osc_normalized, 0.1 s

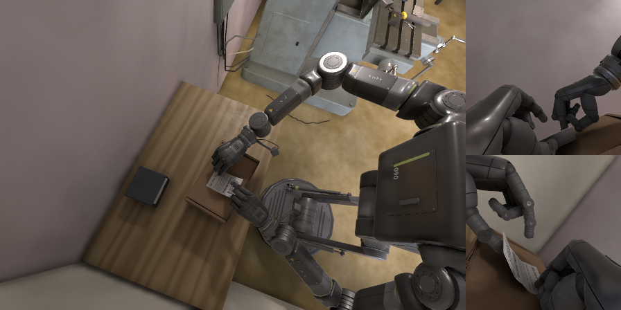R 555 66 131, 29 53 -80, 38 70 60, 0, tips 21 44 80, 17 47 124, 6 44 74, -10 41 66, -22 38 59. L 485 105 168, 75 -45 -49, -51 9 -86, 16, tips 15 -25 125, 15 -68 126, 6 -43 74, -10 -40 66, -22 -39 60. Base. Camera 520 256 869, 1 -34 -94, -95 -30 10

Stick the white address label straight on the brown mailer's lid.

[0.000, 0.000, 0.000, 0.000, 0.000, 0.000, 1.00, 0.000, 0.000, 0.000, -0.003, 0.008, 0.000, 0.000, 0.000, 0.000, 0.000, 0.000, 0.000, 0.000, 0.000, 0.000, 0.000, 0.000, 0.000, 0.000, 0.000, 0.000, 0.70, 0.000, 0.000, 0.000, 0.000, 0.000, 0.000, 0.000, 0.000, 0.000, 0.000, 0.000, 0.000, 0.000, 0.000, 0.000, 0.000, 0.000, 0.000]
